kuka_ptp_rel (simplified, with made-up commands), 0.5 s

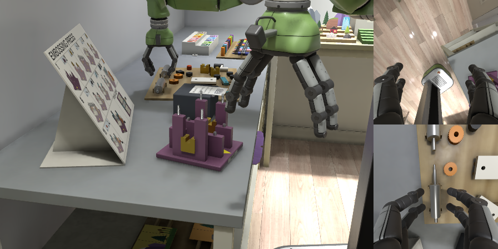R joints 20 21 32 38 140 109 -49, 568 -398 872, -1 -8 -100, -99 10 0, 45, tips 19 -30 147, 18 31 147, -18 30 147, -18 -30 147. L joints 41 -20 81 55 115 154 -150, 383 456 1019, 0 0 -100, 72 -70 0, 126, tips 18 74 147, 18 -74 147, -18 -74 147, -18 74 147. Torso joints 798. Base. Camera 548 1036 1229, -5 -93 -36, -100 5 0

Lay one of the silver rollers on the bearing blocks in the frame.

R: PTP_REL {A1 0.64, A2 -6.11, A3 2.00, A4 6.29, A5 2.89, A6 -3.63, A7 1.35}
R: GRIP(44.6)
L: PTP_REL {A1 0.06, A2 -0.09, A3 0.08, A4 0.03, A5 0.01, A6 0.02, A7 -0.07}
